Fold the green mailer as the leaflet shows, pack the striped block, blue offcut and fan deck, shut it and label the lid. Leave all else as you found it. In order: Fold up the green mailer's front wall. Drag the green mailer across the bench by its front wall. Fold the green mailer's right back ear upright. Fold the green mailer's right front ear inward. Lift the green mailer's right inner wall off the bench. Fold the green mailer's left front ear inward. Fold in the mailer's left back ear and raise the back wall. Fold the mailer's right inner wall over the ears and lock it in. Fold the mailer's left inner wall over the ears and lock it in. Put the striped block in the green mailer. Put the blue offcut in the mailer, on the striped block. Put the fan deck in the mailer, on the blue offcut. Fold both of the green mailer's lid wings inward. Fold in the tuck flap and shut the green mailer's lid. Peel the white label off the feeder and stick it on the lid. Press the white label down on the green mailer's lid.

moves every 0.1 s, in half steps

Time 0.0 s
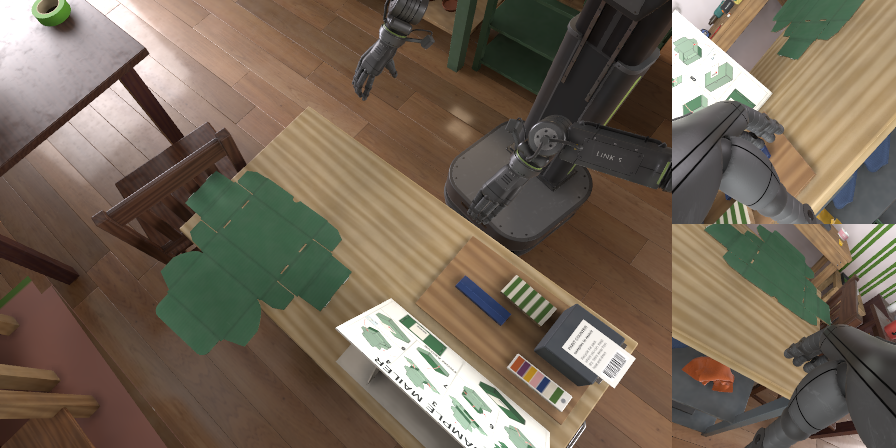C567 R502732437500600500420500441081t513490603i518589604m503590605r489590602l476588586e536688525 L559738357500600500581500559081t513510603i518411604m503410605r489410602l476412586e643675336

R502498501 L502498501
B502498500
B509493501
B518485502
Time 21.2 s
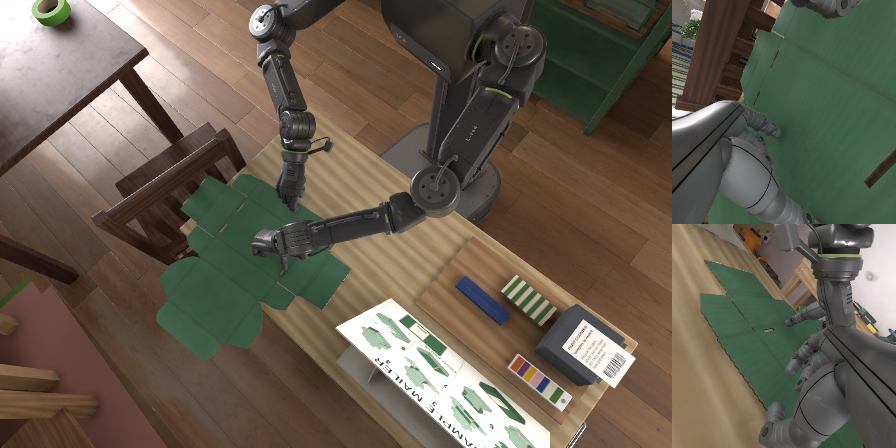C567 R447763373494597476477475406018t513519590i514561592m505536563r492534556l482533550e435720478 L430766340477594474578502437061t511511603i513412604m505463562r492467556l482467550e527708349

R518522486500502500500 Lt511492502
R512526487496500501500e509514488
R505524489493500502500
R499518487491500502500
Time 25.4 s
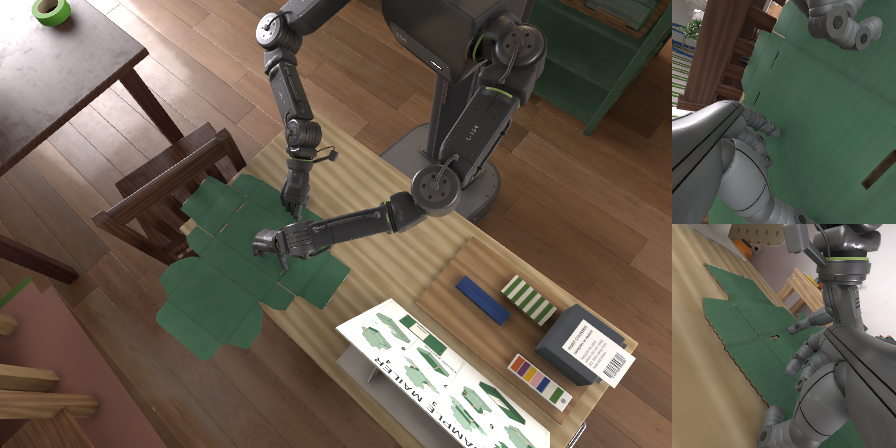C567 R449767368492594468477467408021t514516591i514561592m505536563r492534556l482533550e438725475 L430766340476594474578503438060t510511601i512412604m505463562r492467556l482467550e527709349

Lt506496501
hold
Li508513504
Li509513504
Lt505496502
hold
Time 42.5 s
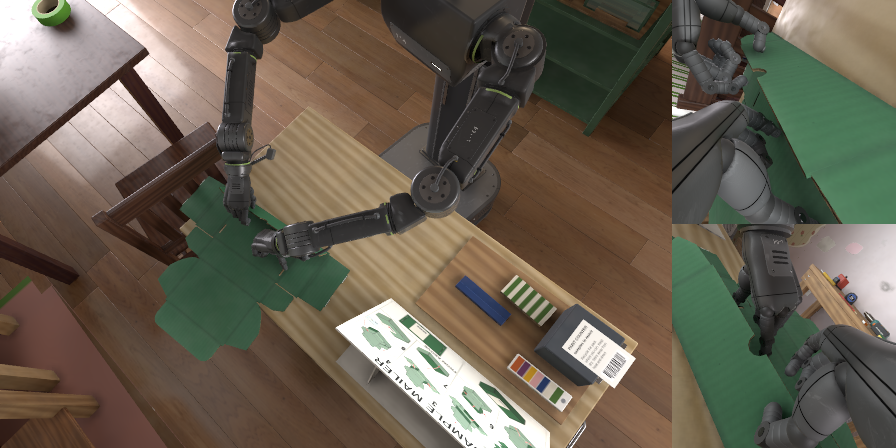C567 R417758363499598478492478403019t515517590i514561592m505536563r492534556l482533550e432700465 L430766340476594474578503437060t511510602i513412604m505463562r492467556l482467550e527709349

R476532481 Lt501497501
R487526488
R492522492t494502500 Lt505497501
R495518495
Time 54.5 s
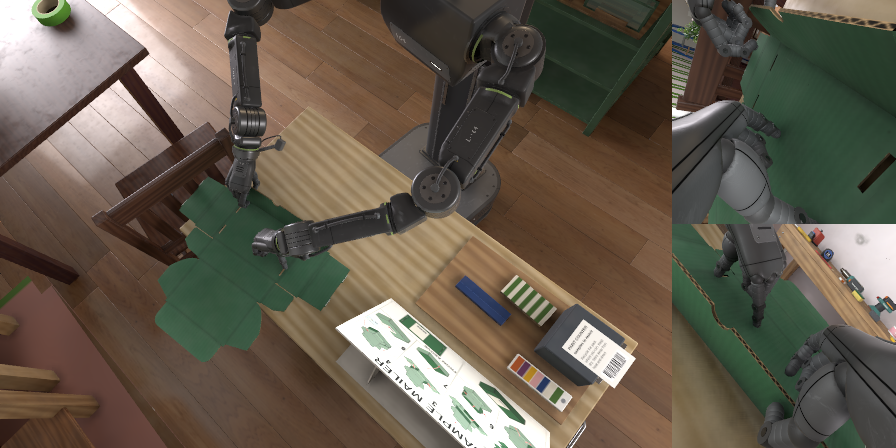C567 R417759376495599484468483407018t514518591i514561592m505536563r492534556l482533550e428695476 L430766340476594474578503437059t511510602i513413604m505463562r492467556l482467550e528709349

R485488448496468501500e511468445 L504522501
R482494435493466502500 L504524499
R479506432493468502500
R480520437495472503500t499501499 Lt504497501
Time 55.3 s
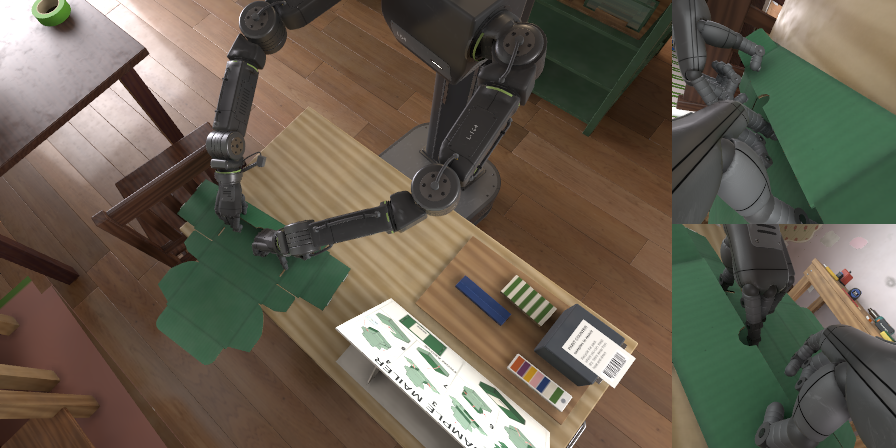C567 R412761361499598479493479402018t515518588i514561592m505536563r492534556l482533550e435702459 L430766340476593474578502438060t511511601i510414604m505463562r492467556l482467550e527709350

Lt505496501i509511503
Lt502495501
Rt497501503 Lt505496501
Lt505496502i510510503
R501524490t497501504 Lt506496502
L500524500i511510503
Rt496500505 Lt504496501i511510503
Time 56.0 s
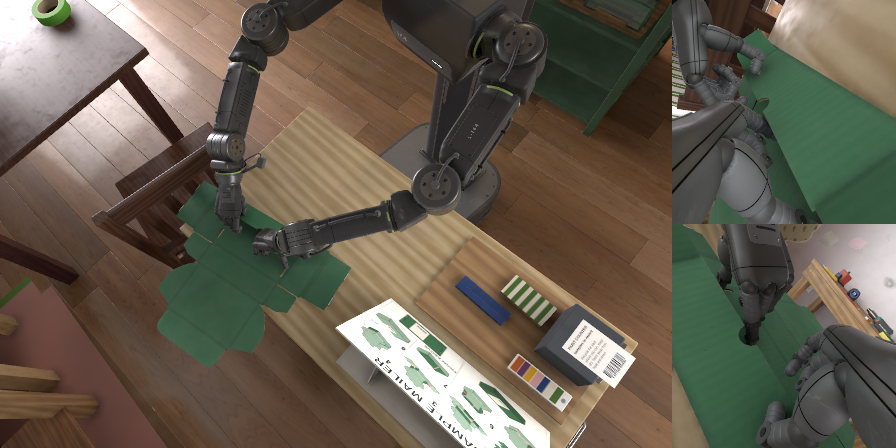C567 R412761360498598479493479402018t515518588i514561592m505536563r492534556l482533550e435703458 L430766340476593473578502438059t511511602i511415604m505463562r492467556l482467550e527709350

Lt505496501
Lt502496501i511510503
Lt505496501
Lt504496501
Rt497502505 Lt506497501
Lt504496501i511511502
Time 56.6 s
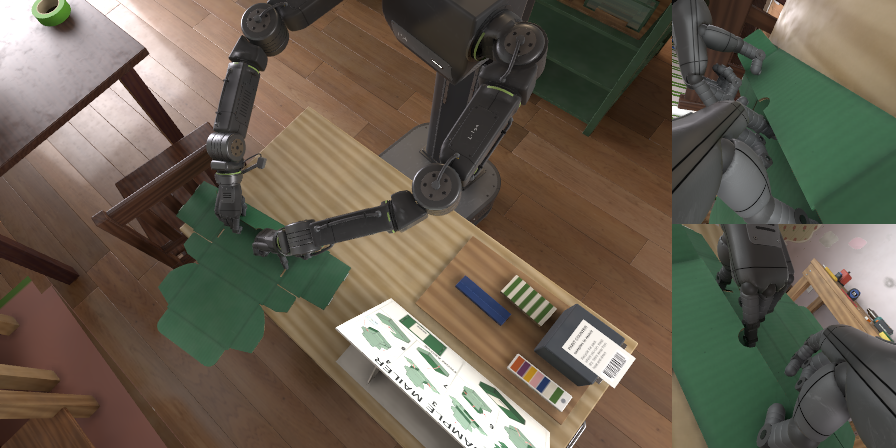C567 R412761360498598479493479402019t514517589i514561592m505536563r492534556l482533550e435703457 L430766340476593474578503438059t511510602i512415605m505463562r492467556l482467550e527709350

hold
Rt497503504
Li511511503
Rt497504504 Lt505497501
Lt503497501
Lt504497501
Rt497505503
hold
Lt505497501
Rt497505503 Lt503497501
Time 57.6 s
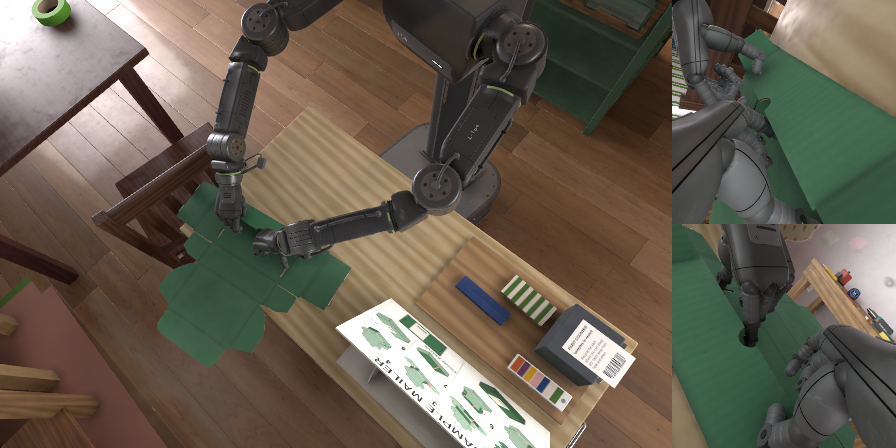C567 R412761360498598479493479402018t514518589i514561592m505536563r492534556l482533550e435703457 L430766340475593474578503438059t512510602i513415605m505463562r492467556l482467550e527709350

Rt497506503 Lt504497501i510510502
hold
hold
Lt503497501
Rt497506503
Lt505497501
Lt504497501
hold
Lt501496501
Lt504497501i509510503
Rt497507503 Lt501496501
Rt497507502
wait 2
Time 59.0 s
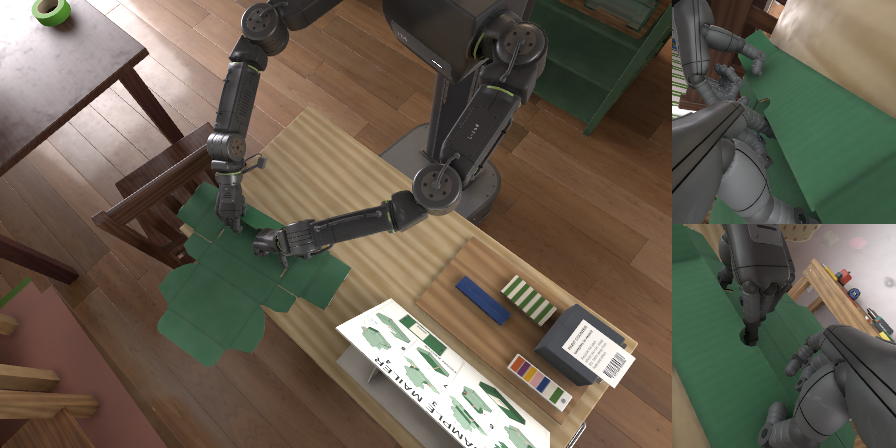C567 R412761360498598479493479402018t513519588i514561592m505536563r492534556l482533550e435703458 L430766340476593474578503438058t511509602i513415605m505463562r492467556l482467550e527709350

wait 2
Lt502497501
hold
Rt498506503
hold
R498514491500494500500 L500524500t505497501
R497500495500490500500 L500522500t504497501
R498488508502494501500 Lt503497501
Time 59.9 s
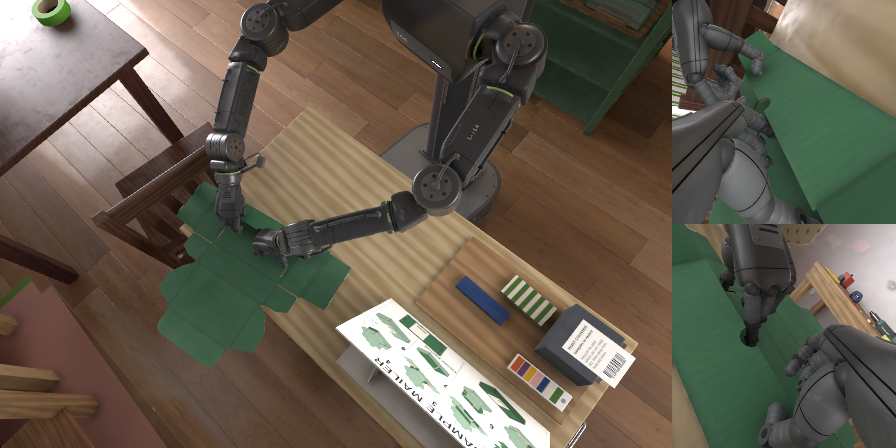C567 R412761360499598479496479402018t514518590i514561592m505536563r492534556l482533550e435703458 L430766340476593474578503438058t512510602i514415605m505463562r492467556l482467550e527709349

R502480525504506499500 Lt503497501
R507478545504520499500e467428547
R513480561504528499500e468402549 Lt503497501i507510502
R516492564504530499500t499501500
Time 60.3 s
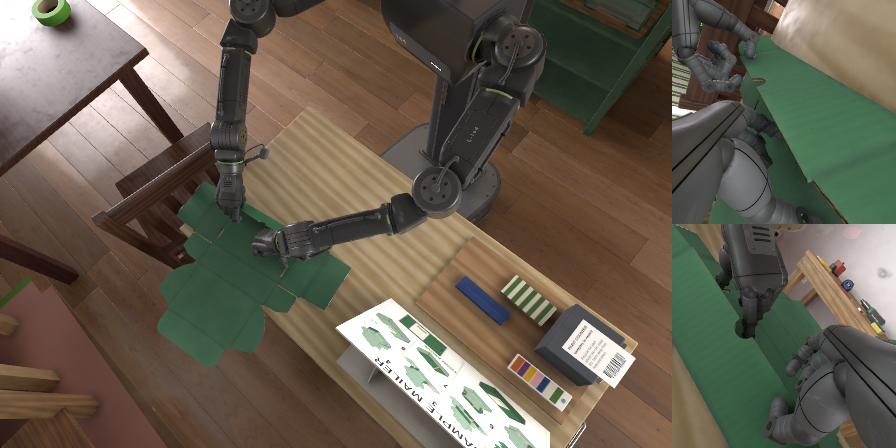C567 R413757367496598482485482403012t512524591i514561592m505536563r492534556l482533550e431693464 L430766340476594475578503438058t513510602i515415605m505463562r492467556l482467550e528709349

R517502559503526497500t500498500 Lt502497501i506510502
R517510546501520498500t501497500 Lt503497501
R513514537498516499500t501496500
R506514522498512499500t502496500e494516523 Lt502497501i505510502
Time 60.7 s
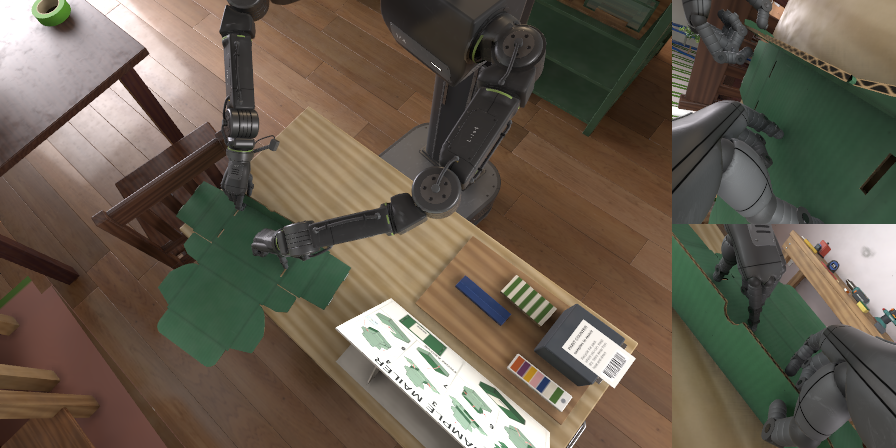C567 R415758375495598482473482406015t513521591i514561592m505537563r492534556l482533550e428688471 L430766340476594475578503438058t513510602i515415605m505463562r492467556l482467550e528709349

R503510511498506499500e497508510 Lt501497501
Lt499496501
Rt500499500 Lt504497501i505509502
Lt503496501
hold
Li505509502
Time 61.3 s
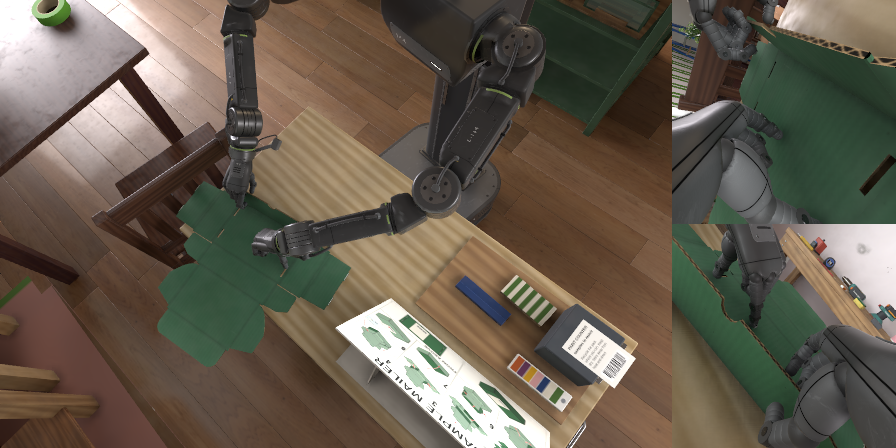C567 R415759375495598482471481406018t514518591i514561592m505537563r492534556l482533550e428689473 L430766340476594475578503437059t513510602i514415605m505463562r492467556l482467550e528709349

Lt502496501
Lt500496501
Lt503496501i505509502
Li505509502
Lt504497501
hold
Lt502497501i504509502
Lt504497501
Lt503497501
Lt501496501
Lt500496501
Lt503497501
hold
Lt505497501
Lt504497501
hold
Lt503497501
Lt504497501
hold
Lt501496501
hold
Lt503497501
hold
Lt504497501
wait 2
Lt502497501
Lt504497501
hold
Lt501496501
hold
Lt503497501
hold
Lt504497501
Li505509502
Rt500502500i500499500
R499500498493504502500t500506499i500495500 L502508499t502496501
R496500493484510506500 L502490499t504497501
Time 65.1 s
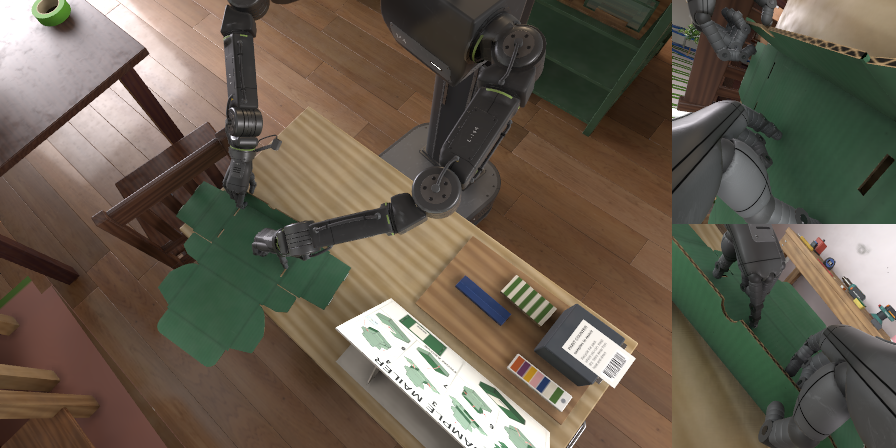C567 R415759375494598481471480406015t514521591i514559592m505537563r492534556l482533550e428689473 L430766340476594475578503437058t512510602i513415605m505463562r492467556l482467550e528709349

R495498495486512505500i501495500 L502484507501498490500
R498498499495508503500i501495500 L504484516507498488500t499497501e487478503
R501496504504504499500t500497500i501495500 L508490531517494482500t498501501i503506501
R503498505509500498500t500496500i500495500 L508494546529492477500t498503501i500502501
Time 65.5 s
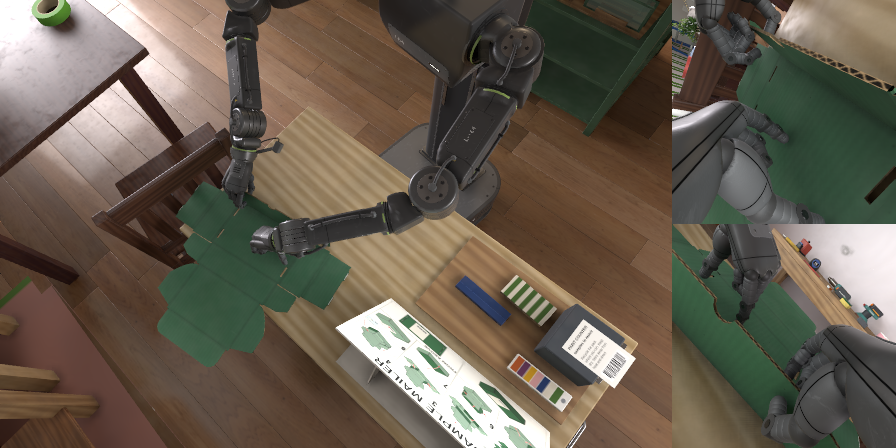C567 R414759374491597477466476409008t514524590i515553592m505536563r492534556l482533550e427694476 L430764342482596478579500438051t513507603i518424607m505463562r492467556l482467550e527706349

R503500505507500498500t500496500i500495500 L507500558536490472500t499503500i496491499
R502502507i500495500 L508500562539488471500t501502500i495488498
R504502509i501495500 L509502558536490474500t500501500i496490497
R506500510i501495499 L511500551528492479500
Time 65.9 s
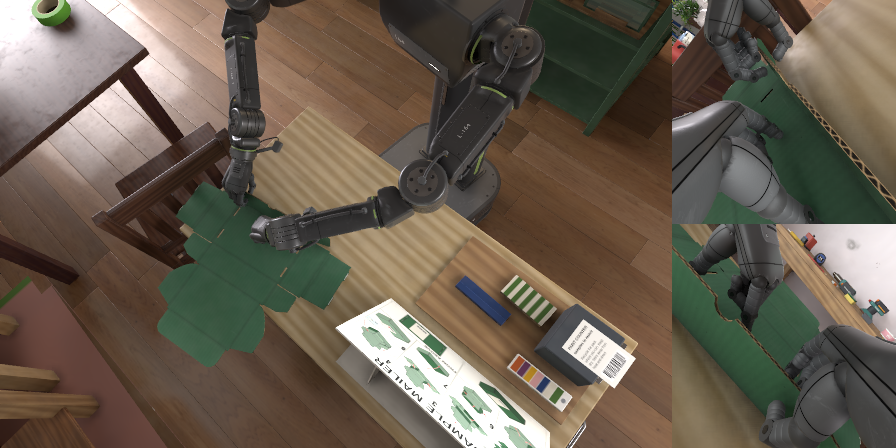C567 R415759375493598480466479408009t514520590i515547592m505536562r492534556l482533550e427692475 L432764353499600499582500443060t513511603i514413605m505463562r492467556l482467550e522706352

R504500509t500501500i500499499 L514500539518494486500
Rt500504499i500497498m500500499r500500499l500500499 L515500531
Rt501507498i501495497m500500497r500500497l500500498 L513500520
Rt501509497i502493496 L511498513502500501500
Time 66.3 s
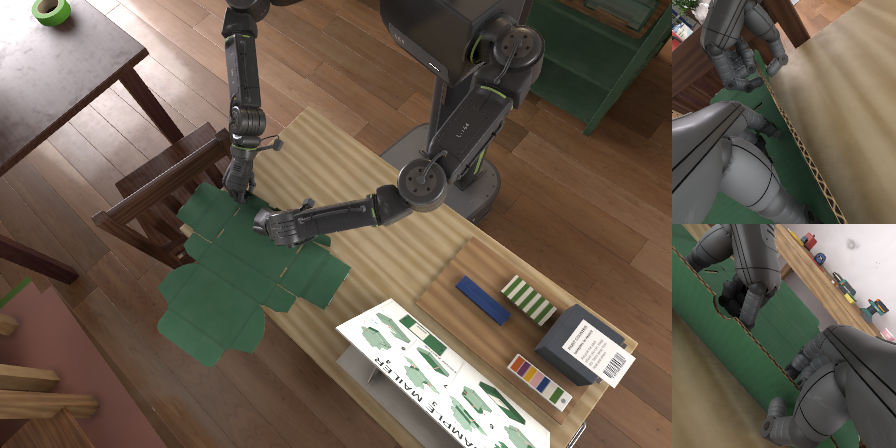C567 R415759376493598480466479408004t514524589i516543590m505536561r492534555l482533549e427692476 L434764358505600507584499446061t513511603i513412604m505463562r492467556l482467550e522706353

R504498499t501507498i501493497m500500497r500500497l500500498 L511498505
R509498496t500506499i500494498m500500497l500500498 L513498499
R521498491t500507498i499493497r500500498 L521500491500502500500
R535500487500502500500t500508497i499492495m500500497r500500498l501501498 L533500486
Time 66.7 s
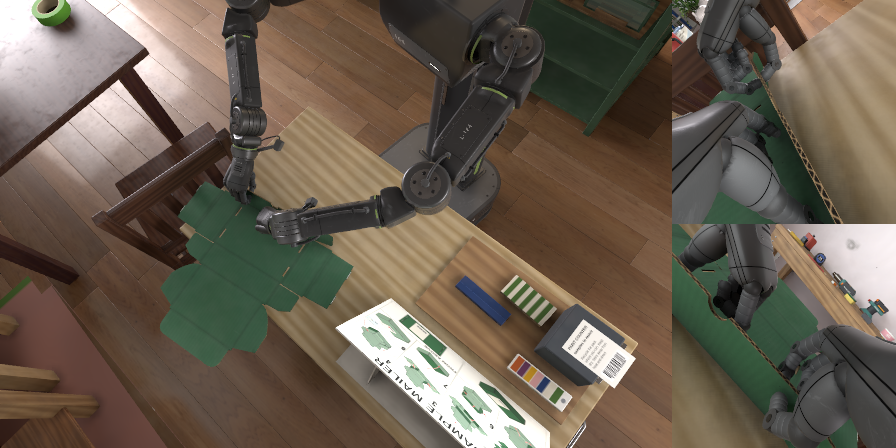C567 R416759376492598480466479408000t515527590i517541591m505537557r492534552l482533547e427692476 L436764359505600507584500445061t513511603i513412604m505463562r492467556l482467550e524707351

R548502484500504500500t501509497i501492495r500500498 L544500481500504500500
R557500482500506500500 L553498479500506500500
R566500487500508500500i502492495m500500498r500500498l500500498e508516479 L559498481500510500500e545496471
R572500492500512500500e507518481 L562498484500512500500
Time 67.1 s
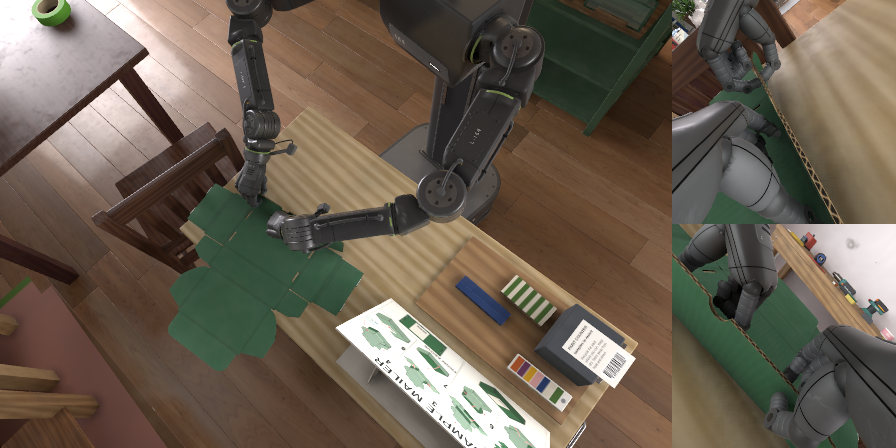C567 R424759373492598480463479409000t515528590i516540591m505537555r492534550l482534545e428695473 L444764355505600507582500443061t513511603i513412604m505463562r492467556l482467550e532707346

R577500500500516500500e507518481 L565498490500516500500
R579500507500518500500t501509496m500501499r500501499l500501499 L565498497500518500500
R579500515500520500500 L565500505500520500500
R580500519500520500500 L564500509501520498500
